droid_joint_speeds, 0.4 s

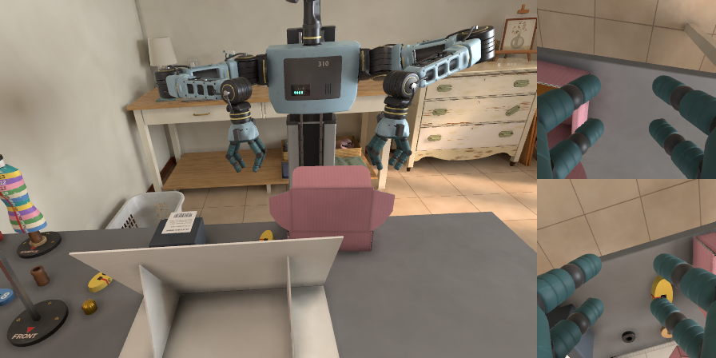R joints 89 64 -89 126 86 -84 -17, 409 -200 927, 10 8 -99, 18 98 9, 35, tips 19 -25 131, 19 26 131, -19 26 131, -19 -26 131. L joints 119 62 -122 127 94 -71 -17, 400 203 923, 9 -8 -99, -19 98 -10, 35, tips 18 25 131, 19 -26 131, -19 -25 131, -19 26 131. Torso joints 658. Base. Camera 1250 -34 1332, -88 -11 -47, -9 99 -6

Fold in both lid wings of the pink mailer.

[-0.11, -0.36, 0.12, -0.74, 0.17, 0.33, 0.26, 0.92, 0.000, 0.029, -0.011, 0.000, -0.041, -0.016, 0.000, -0.042, -0.016, 0.000, 0.039, -0.016, -0.21, -0.15, 0.11, -0.77, 0.42, 0.32, -0.01, 0.69, 0.000, 0.000, 0.000, 0.000, 0.000, 0.000, 0.000, 0.000, 0.000, 0.000, 0.000, 0.000, 0.000, 0.000, 0.000, 0.000]
